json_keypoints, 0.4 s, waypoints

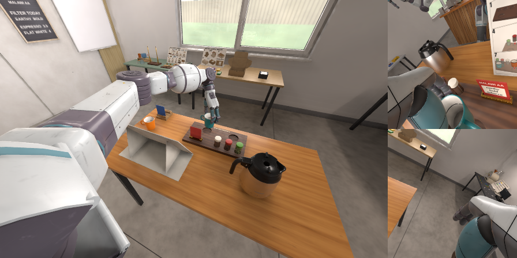R 483 -578 1299, 0 0 -100, 100 0 0, 119, tips 21 -14 152, 30 130 154, 6 130 155. L 775 409 949, 0 1 -100, 45 89 1, 67, tips 22 -16 153, 30 -103 155, 6 -103 154. Base. Head 39 41. Camera 181 54 1449, 58 48 -66, 64 -77 0
{"right": {"points": [482.6, -577.8, 1419.3, 413.2, -577.7, 1299.2, 552.2, -577.6, 1299.4], "thumb": [21.3, -13.6, 151.9], "index": [30.0, 129.6, 153.6], "middle": [5.7, 130.3, 154.5]}, "left": {"points": [775.2, 408.0, 1069.0, 794.7, 447.8, 949.4, 755.4, 370.5, 948.7], "thumb": [21.8, -15.6, 153.1], "index": [29.8, -102.7, 154.6], "middle": [5.5, -102.6, 154.2]}, "base": [0.0, 0.0, 0.000], "head": [0.688, 0.723]}

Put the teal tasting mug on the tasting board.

{"right": {"points": [482.2, -578.4, 1419.1, 413.0, -578.2, 1299.0, 552.0, -578.1, 1299.3]}, "left": {"points": [812.2, 293.3, 1057.4, 826.3, 326.8, 937.6, 798.8, 260.5, 937.3], "thumb": [20.8, -31.6, 151.1], "index": [29.3, -91.0, 153.6], "middle": [5.9, -96.2, 153.2]}}
